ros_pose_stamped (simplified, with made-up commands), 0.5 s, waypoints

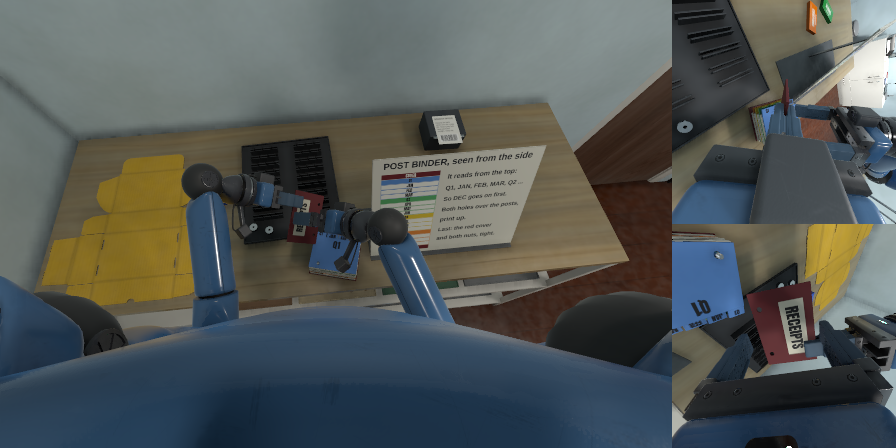R 396 49 182, 36 65 -67, -15 75 65, 94. L 442 96 198, 18 -72 -67, -43 -67 61, 3. Base. Head 0 66. Camera 89 0 854, 41 0 -91, 0 -100 0
right_pose: {position: {x: 0.3963, y: 0.0489, z: 0.1816}, orientation: {x: -0.005, y: 0.913, z: 0.355, w: 0.201}}
right_gripper: {position: 0.0940}
left_pose: {position: {x: 0.4422, y: 0.0963, z: 0.1985}, orientation: {x: 0.897, y: -0.168, z: 0.168, w: 0.373}}
left_gripper: {position: 0.0033}
base: {forward: 0.0000, left: 0.0000, turn_left: 0.000}
head: {pan: 0.000, tilt: 1.151}

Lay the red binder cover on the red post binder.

right_pose: {position: {x: 0.4010, y: 0.0557, z: 0.1764}, orientation: {x: -0.010, y: 0.910, z: 0.359, w: 0.209}}
left_pose: {position: {x: 0.4376, y: 0.0948, z: 0.1981}, orientation: {x: 0.897, y: -0.142, z: 0.161, w: 0.388}}
left_gripper: {position: 0.0003}
